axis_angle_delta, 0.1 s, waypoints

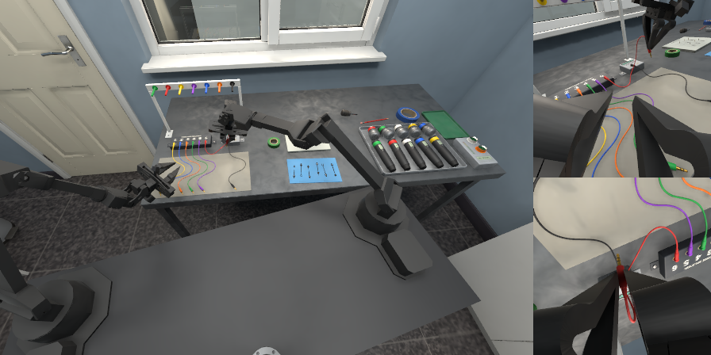R 558 -53 859, 35 12 -93, 23 95 21, 7. L 456 167 870, 69 -69 -24, -71 -57 -40, 22. Camera -137 -21 1497, 57 -17 -81, -29 -96 0

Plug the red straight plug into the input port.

right position: 4.6 -2.7 -0.8; rotation: -0.40 -0.75 0.52 19.3; gripper: 0.0
left position: 0.1 -0.1 0.0; rotation: 0.11 0.60 0.79 0.1; gripper: 2.2
